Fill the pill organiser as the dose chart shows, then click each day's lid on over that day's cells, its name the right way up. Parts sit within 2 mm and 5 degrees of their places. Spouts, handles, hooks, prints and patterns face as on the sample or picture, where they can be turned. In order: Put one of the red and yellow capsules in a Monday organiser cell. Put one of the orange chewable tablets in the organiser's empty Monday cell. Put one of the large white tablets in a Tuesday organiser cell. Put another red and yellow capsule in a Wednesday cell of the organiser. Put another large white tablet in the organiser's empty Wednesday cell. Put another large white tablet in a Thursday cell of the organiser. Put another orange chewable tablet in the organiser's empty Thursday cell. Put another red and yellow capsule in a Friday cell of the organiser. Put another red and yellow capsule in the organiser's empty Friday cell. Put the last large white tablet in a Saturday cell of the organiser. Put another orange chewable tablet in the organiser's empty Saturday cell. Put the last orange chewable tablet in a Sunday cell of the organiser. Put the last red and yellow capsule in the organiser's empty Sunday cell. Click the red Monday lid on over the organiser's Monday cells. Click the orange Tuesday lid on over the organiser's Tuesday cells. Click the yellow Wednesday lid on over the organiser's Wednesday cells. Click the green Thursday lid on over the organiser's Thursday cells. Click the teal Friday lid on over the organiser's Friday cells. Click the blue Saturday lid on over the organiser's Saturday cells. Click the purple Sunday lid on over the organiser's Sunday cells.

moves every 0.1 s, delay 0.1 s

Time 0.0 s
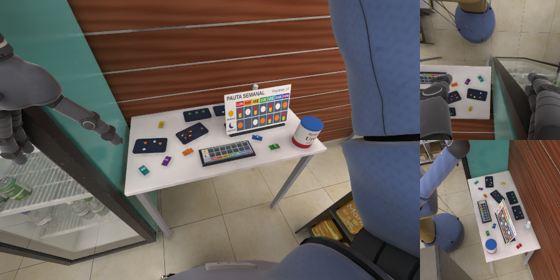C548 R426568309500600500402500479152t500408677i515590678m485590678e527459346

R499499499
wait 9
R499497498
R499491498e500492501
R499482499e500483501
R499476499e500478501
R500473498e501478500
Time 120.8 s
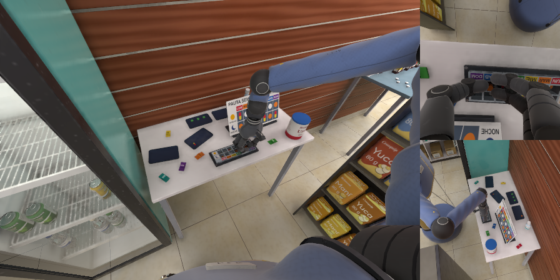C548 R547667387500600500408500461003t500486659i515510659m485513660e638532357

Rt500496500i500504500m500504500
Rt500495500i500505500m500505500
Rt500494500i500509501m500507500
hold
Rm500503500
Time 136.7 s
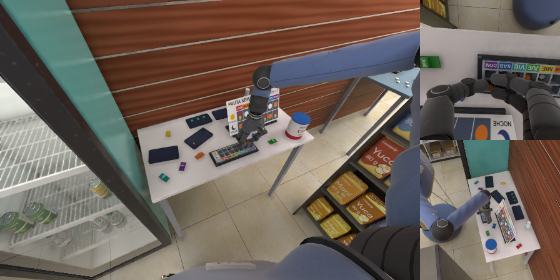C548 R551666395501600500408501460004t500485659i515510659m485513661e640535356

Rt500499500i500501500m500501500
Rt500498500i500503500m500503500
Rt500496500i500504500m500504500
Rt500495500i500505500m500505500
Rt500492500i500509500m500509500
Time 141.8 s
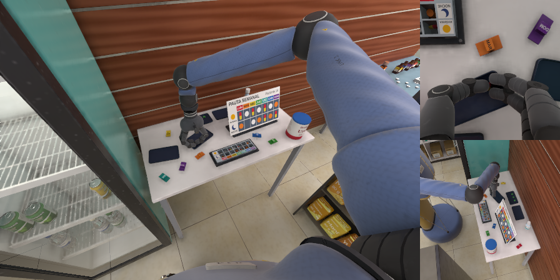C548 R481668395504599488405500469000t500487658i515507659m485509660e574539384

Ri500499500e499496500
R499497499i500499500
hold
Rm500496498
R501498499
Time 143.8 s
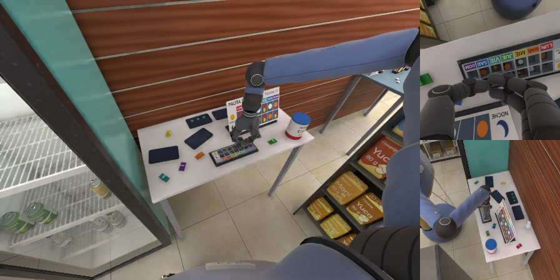C548 R545663392500600499400499492000t500488658i515506659m485509660e636535359

R519507493501502500500
R509505496
R503503497
R500500499500500499500
hold
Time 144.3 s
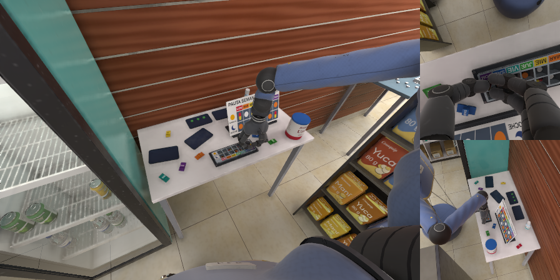C548 R553666390500600500400500494000t500488658i515506659m485509660e644538353

hold
hold
R500500499
R500501499t500501500m500497499
Rm500499500
Rt500499500i500501500m500501500
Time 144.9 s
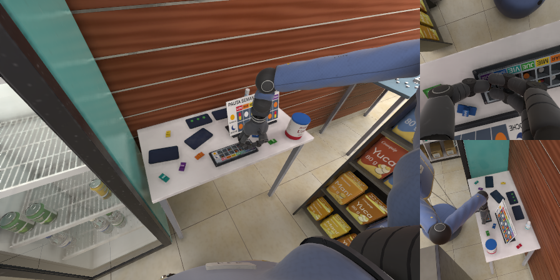C548 R553667390500600500400500494000t500488658i515506659m485509660e644539353

Rt500498500i500503500m500503500
Rt500496500i500504500m500504500
Rt500494500i500510501m500507500
Rt500496500
hold
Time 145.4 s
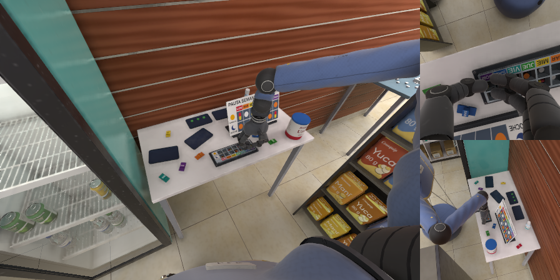C548 R553667390500600500400500494006t500484658i515511659m485513660e644539353

hold
hold
hold
hold
R502490500500499500500t500495500i500506500m500505500
R505480503501496500500
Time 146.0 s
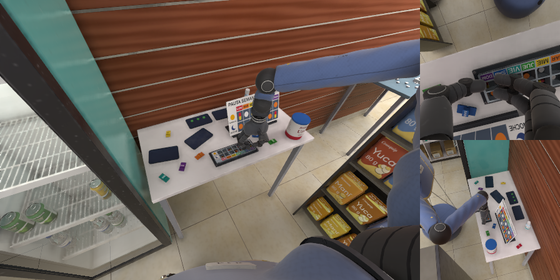C548 R553667390500600500400500494013t500481658i515517660m485517660e644539353

R512469510501491500500i500504500
R520462516501486500500e514483484
R526459521501482500500e517483481
R528460524501480500500e517486481
R530463527502478500500e514488483
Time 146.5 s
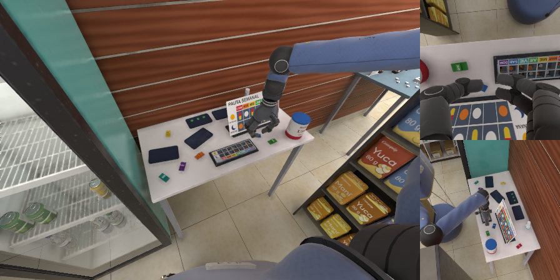C548 R563648398499600502404499470023t500476658i515522660m485522660e651531346

R530466528502477500500e512490485
R531468530502476500500e510492487
R531470531502475500500e508492489
R532472532502474500500
R532474533502473501500
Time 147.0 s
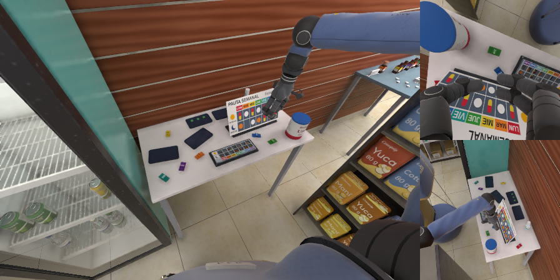C548 R580631415496600504427499431023t500476658i515522660m485522660e657525337

R531477535502472501500
R530481535502471501500
R529484536502469501500e489490509
R528488537501468502500
R525491539501467502500
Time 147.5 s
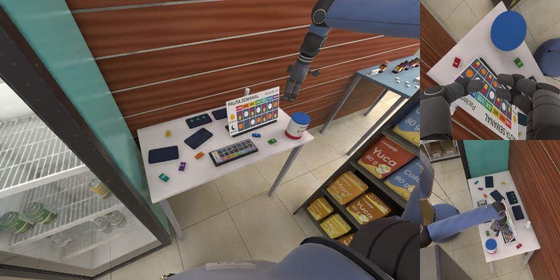C548 R597621435490599502475499403023t500476658i515522660m485522660e656521337

R523497538501467502500
R519502538501467502500
R515508537501467502500e456498537
R509517535501467501500e448502541
R504524533500468501500
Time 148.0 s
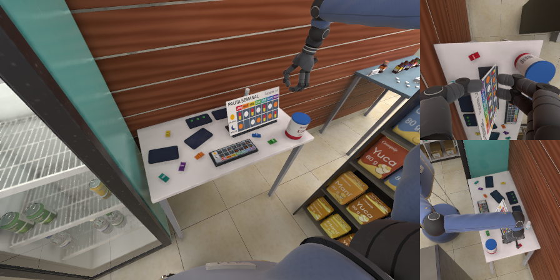C548 R609623456485599493536499407023t500476658i515522660m485522660e639517352

R496534529500471501500
R489542525500475501500
R486548517500482500500
R483551511501489500500
R485550505501494499500
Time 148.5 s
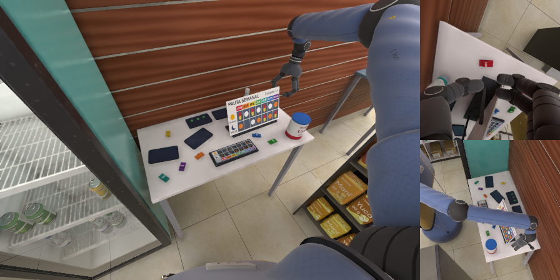C548 R606644470487598485573500432023t500476658i515522660m485522660e611528371

R487546501
R490537499
R495526498501501500500e493531505
R498514497e495525503
R499507497
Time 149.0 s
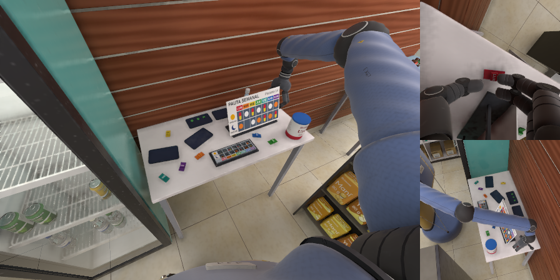C548 R601664471488598485575500434023t500476658i515522660m485522660e604543376

hold
hold
hold
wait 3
R500498497
hold
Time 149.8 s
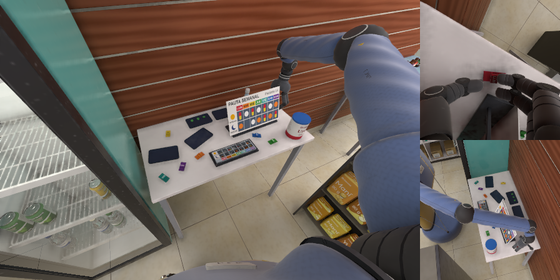C548 R601666472487598486575500434023t500476658i515522660m485522660e605545376

hold
hold
R502500497502503498500
R504502498504506496500
R504503498503505497500
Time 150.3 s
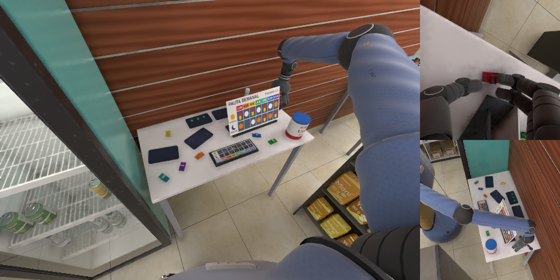C548 R602666471489599488573500432023t500476658i515522660m485522660e607544375

R501504498
R499504498
R499503498
hold
hold
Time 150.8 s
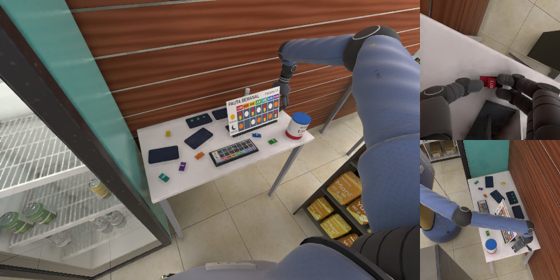C548 R603669471490599490571500430023t500476658i515522660m485522660e611545374

hold
Rt500505500i500496500m500495500
Rt500506500i500495500
Ri500495500m500495500
Rt500503500i500495500m500495500
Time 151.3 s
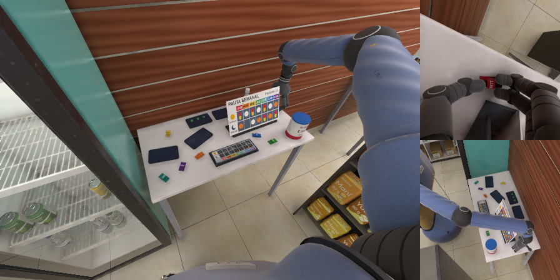C548 R603669471490599490571500430014t500481658i515518660m485518660e611545374

Rt500503500i500495500m500495500
Rt500503500i500495500m500495500
Rt500498500i500498500m500499500
Rt500501499i500499499m500498499
Rt500503498i500498498m500497498
Rm500498498
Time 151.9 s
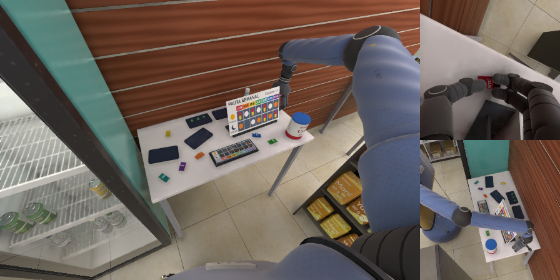C548 R603669471490599490571500430009t500482659i515514661m485514661e611545374

Rt500504498i500497498m500497498
R499495498m500496498
R499491498t500504498i500496498
R499488499t500505498
R500489498
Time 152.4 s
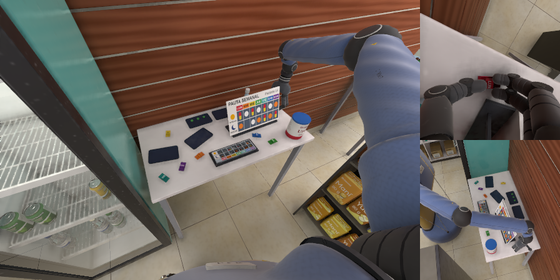C548 R603667471490599490571500430009t500483658i515514660m485514661e611544373

R500492498
R500495498
hold
hold
R499488498
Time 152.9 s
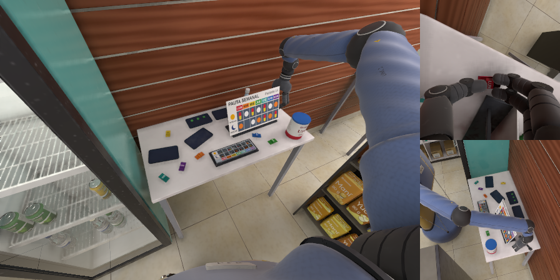C548 R603665471490599490571500430008t500483658i515514660m485514661e611543373

R499476499
R499461501
R499452502
R499445502
R500442501
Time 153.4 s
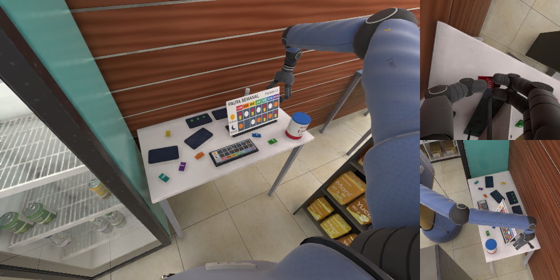C548 R603650473490599490571500430008t500483658i515514660m485514661e611534372

R498442498m500495497
R495444492499501500500
R488452479499507500500
R483462469500514500500
R481477465500523500500
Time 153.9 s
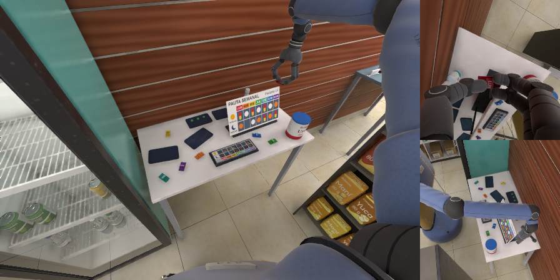C548 R600621470490599491568500427008t500483658i515514660m485514661e615517367

R480489467499530500500
R479498470499532501500e534509481
R478501472499533501500e530510482
R478502471499534501500e528513483
R478504470499535501500e526515484
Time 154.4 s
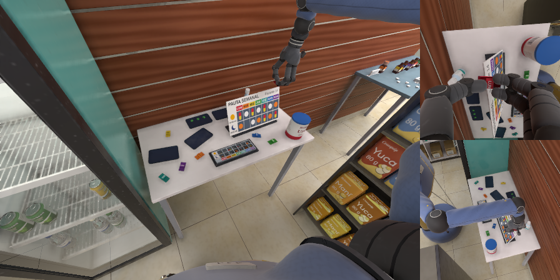C548 R589615454487599498521500402008t500483658i515514660m485514661e637516353

R478505471500535501500e523514485
R476507471500534501500
R476507471500534501500
R475508470499535501500
R474509470499535501500e507509496
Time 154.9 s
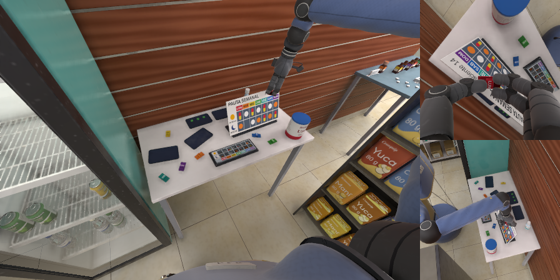C548 R577619439488599507457501410008t500483658i515514660m485514661e649523345

R472510470500535501500e503507499
R472510469500535501500e500508502
R472512469499535501500e497507505
R471513470499535501500e492505509
R470513470499534500500
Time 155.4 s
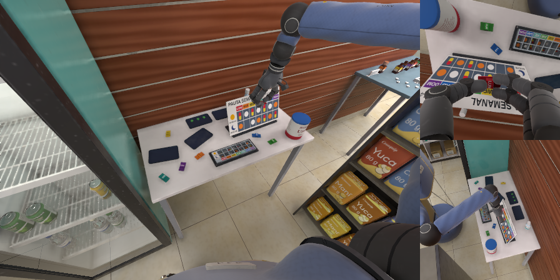C548 R563625423494599513410500456008t500483658i515514660m485514661e650526345

R469513469500533500500
R469514469500533500500e481501517
R469515470500533501500e474489518
R468516469499533501500e469487520
R467517468499533500500e464485522
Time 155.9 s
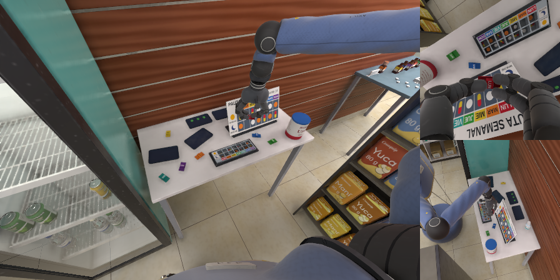C548 R546634407503599514402500518008t500483658i515514660m485514661e639525354

R466519468499533500500e458482523
R465519469500532501500e456485522
R465521469500531501500t500504499i500495497m500494497e459499522
R466524469500530501500e462512522
R468526472500527501500
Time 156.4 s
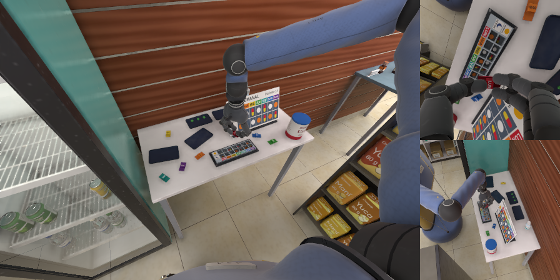C548 R529645390510599510430500571009t500483658i515514660m485514661e617517367

R471527476499523500500
R478525481499517500500
R485522488500511501500
R492518493500506501500e494513505
R497512496e496510503
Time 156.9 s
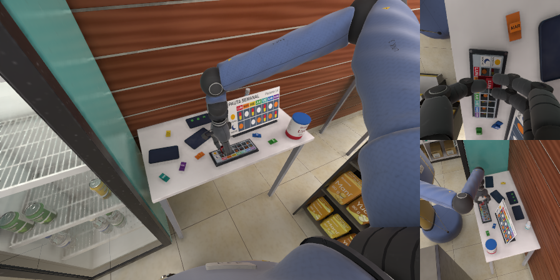C548 R516659379513599505461500592009t500483659i515514660m485514661e600527376

R499506498e501507501
hold
hold
hold
hold
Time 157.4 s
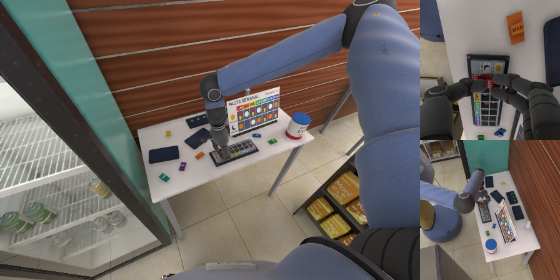C548 R515663378513599505463500593009t500483659i515514660m485514661e598529377

hold
R499499500
hold
R499499500
hold
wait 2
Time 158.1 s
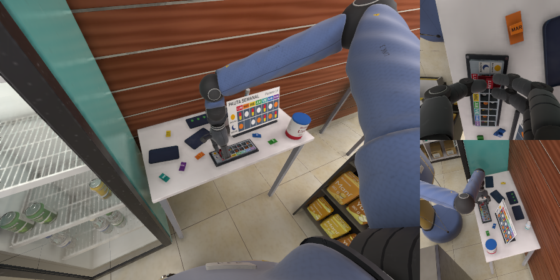C548 R515664379513599505463500593009t500483659i515514660m485514661e598530377

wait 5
R499500499500498500500
R499502498500496500500
R499503498
R499502499501498500500t500503498i500496498m500496497
Rt500501499i500499499m500499499
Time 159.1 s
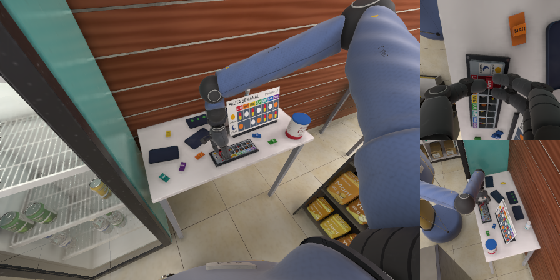C548 R514665379513599505459500591009t500483659i515514660m485514661e598530377

R499499499500500500500t500499500i500501500m500501500
Rt500498500i500502500m500502500
Rt500496500i500504500m500504500
Rt500495500i500505500m500505500
Rt500498500m500505500
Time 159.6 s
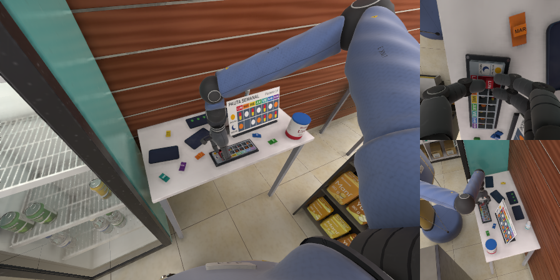C548 R514665379512599505459500591015t500480658i515517660m485517661e598531377

hold
R500499499500500501500
R501498499497501507500
R502498499495502512500m500500499
R502501499496501510500
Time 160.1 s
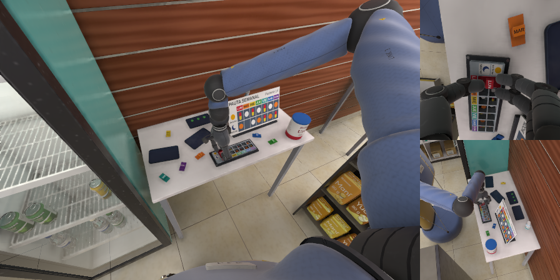C548 R515665379506600503460500592019t500478658i515520660m485521661e603532376

R500504499
R497506499
R497508499
R499510499t500500501m500500501e499506501
R500512499i500502502m500501502
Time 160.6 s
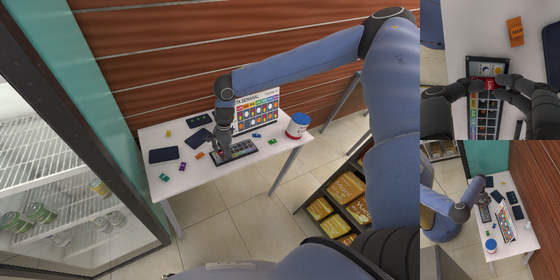C548 R514667379500600500460500592017t500479657i515518658m485519658e612536373

R500513498i500501502m500501502
R500514498t500502501i500500501m500500501
Rt500503501i500498501m500498501
Rt500503501
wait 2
R500506497
R500499497
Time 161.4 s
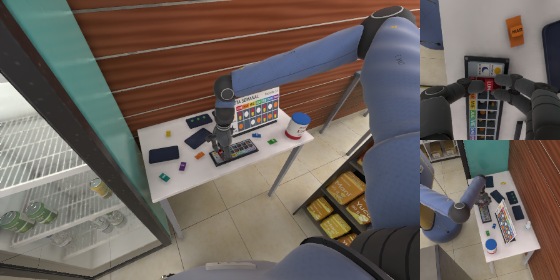C548 R514667380499600500460499592016t500480655i515517657m485518657e611535374

R500493498t500502501i500499501m500499501
R499488498500499499500
R496486498500494499500t500500501i500501500m500501500
R493488498500487500500t500497501i500503501m500503501e494492501
R488492499500478500500t500495501i500505501m500504501e490491503
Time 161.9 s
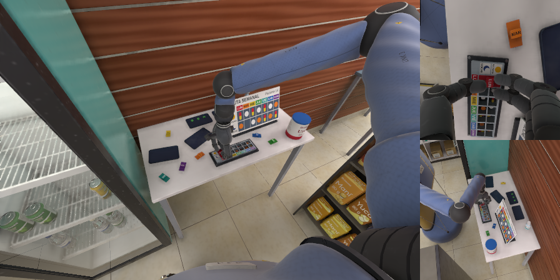C548 R514663378500600500457500590013t500482657i515517659m485518659e611533373

R484495500500469500500t500495501e484492505
R481497500500464500500i500503501m500502501e481494506
R480498500500462500500e481494506
R480499499500461500500e480495506
R480500499500461500500e481495506
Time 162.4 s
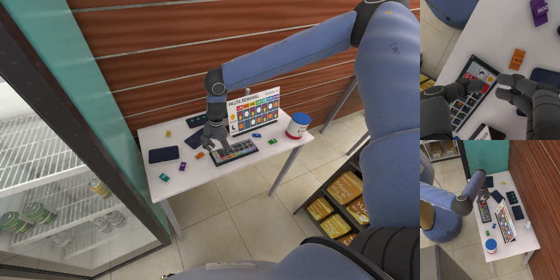C548 R506661379500600500415500552023t500476658i515522660m485521660e602528376

R480501500500462500500
R480502500501462500500
R480503499501462500500e479496505
R480503499500462500500e478496505
R482504500500465500500e480499505
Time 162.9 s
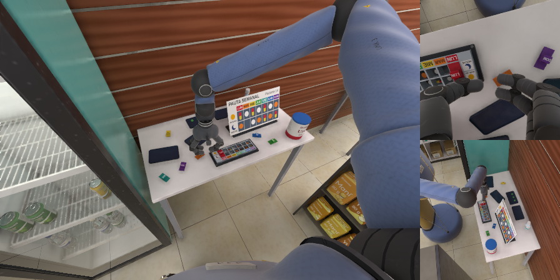C548 R495662379500600500402500481023t500476658i515522660m485521660e589525379

R484505499500469500500e483500504
R488506499500476500500e486501503
R491505499500483500500
R495503499500491500500
R498503499500497500500
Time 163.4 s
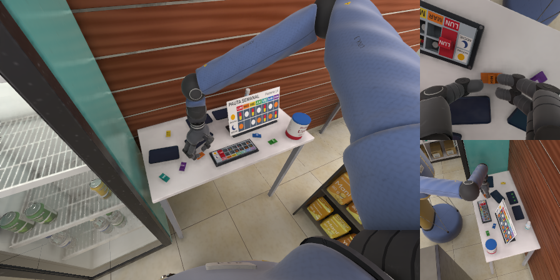C548 R488666379500600500424500435023t500476658i515522660m485521660e580524381

hold
hold
hold
R500500497
R502501495
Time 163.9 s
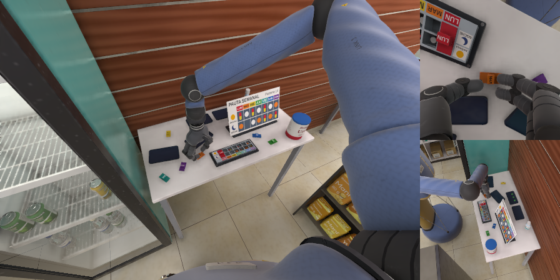C548 R487667379500600500426500433023t500476658i515522660m485521660e579525381

R502503496
R500504498
R499505499
R499503499
R499501499
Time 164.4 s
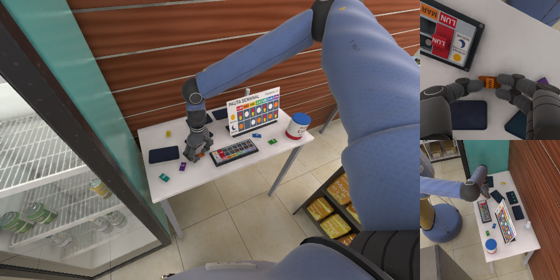C548 R488670378500600499426500433023t500476658i515522660m485521660e579526381

hold
Rt500506500i500495500m500495500
hold
Rt500505500i500495500m500495500
Rt500503500i500495500m500495500
Rt500503500i500495500m500495500
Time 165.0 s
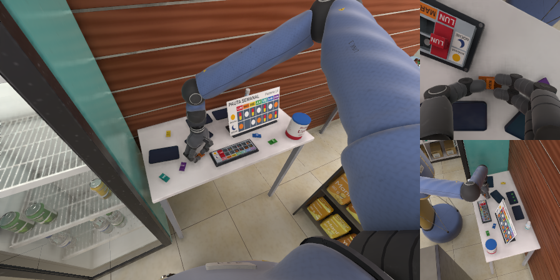C548 R488670378500600500426500433013t500482658i515517660m485517660e579527381

Rt500498500i500499500m500498500
Rt500500499i500499499m500499499
Rt500502498i500498498m500498498
Rt500505497i500497498m500497498
Rt500504498
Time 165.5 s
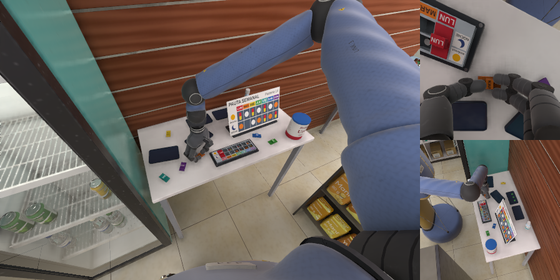C548 R488670378500600500426500433010t500482658i515515660m485514660e579527381

R500497499t500505499i500497499m500497499
R500494499t500504499
R499491499m500496498
R499489499t500504498i500496498
R499490499
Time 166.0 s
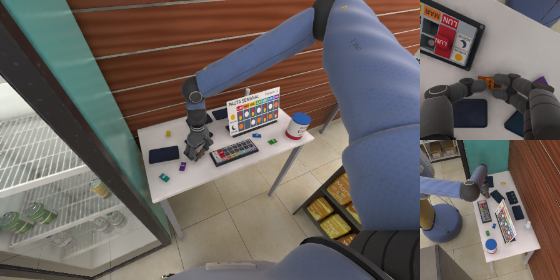C548 R488667378500600500426500433009t500483658i515515660m485514660e580526381

R499494499
R499497498
hold
hold
hold
R503495500501506500500e506499499
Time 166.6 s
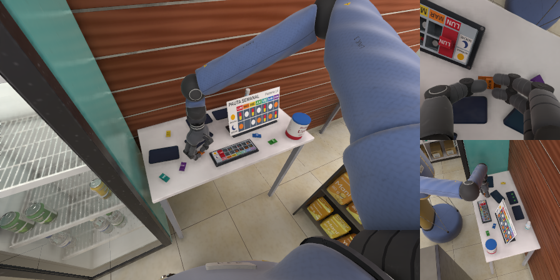C548 R488665378500600500426500433009t500483658i515515660m485514660e580524381

R508492500501514500500e512497497
R514491500500523500500e520500496
R519493501500532500500e526504495
R522493502500537500500e529505494
R523495501500538500500e530507494
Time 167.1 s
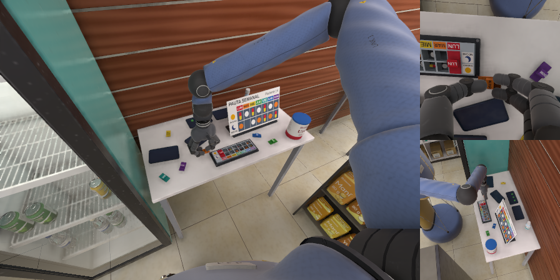C548 R495662379500600500405500467009t500483658i515515660m485514660e587523379

R523495501500539500500e528509494
R523496501500539500500e527509493
R523497501500540500500e527509492
R523498501500540500500e527508491
R523498502500539499500e525507492
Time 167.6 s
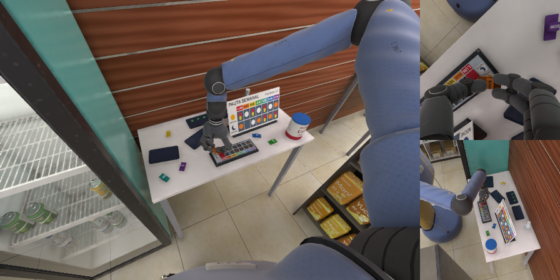C548 R508661380500600500409500540009t500483658i515515660m485514660e603527375

R523499501500538499500e526507491
R521500501500535500500e523509491
R518501501500531500500e521510492
R514502501500525500500e515508494
R510504500500518500500m500495497e512507495
